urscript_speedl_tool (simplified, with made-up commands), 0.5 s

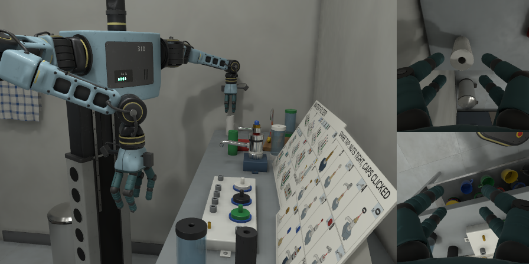R -154 363 776, 0 100 0, 41 0 91, 50, tips 18 -33 131, 19 33 131, -19 33 131, -19 -33 131. L 168 325 1788, 0 100 -1, -15 -1 -99, 50, tips 18 33 131, 19 -33 131, -19 -33 131, -19 33 131. Base. Camera 464, 0 24 97, 100 0 0

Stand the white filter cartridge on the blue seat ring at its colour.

right: speedl(in_tool([0.000, 0.001, 0.000, 0.00, 0.00, 0.00]), a=5)
right: rq_move(139)
right: set_thumb([0.000, 0.000, 0.000])
right: set_index([0.000, 0.000, 0.000])
right: set_middle([0.000, 0.000, 0.000])
right: set_ring([0.000, 0.000, 0.000])
left: speedl(in_tool([0.000, -0.001, 0.077, 0.00, 0.00, 0.00]), a=5)
left: rq_move(140)
left: set_thumb([0.000, 0.000, 0.000])
left: set_index([0.000, 0.000, 0.000])
left: set_middle([0.000, 0.000, 0.000])
left: set_ring([0.000, 0.000, 0.000])
set_base([0.000, 0.000, 0.000])
